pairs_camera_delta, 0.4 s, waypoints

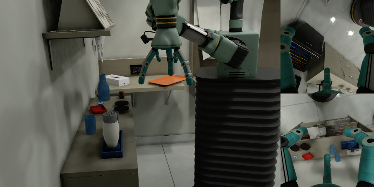R 145 -171 1314, 4 96 28, -56 25 -79, 87, tips 0 -56 147, 43 25 147, -43 25 147. L 83 -50 825, 4 96 28, 25 -28 93, 142, tips 0 82 147, 71 -41 147, -71 -41 147. Base. Camera 545, -4 -96 -27

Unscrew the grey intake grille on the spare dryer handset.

R: position x=-1 y=+0 z=+0 rotation rx=-0.3 ry=+0.0 rz=+0.2 grip=-19 thumb thumb_x=+0 thumb_y=+12 thumb_z=-1 index index_x=-15 index_y=-10 index_z=-3 middle middle_x=+15 middle_y=-10 middle_z=-3 | L: position x=-1 y=+0 z=+0 rotation rx=-0.2 ry=+0.0 rz=+0.0 | base forward=+0 left=+0 turn_left=+0.0
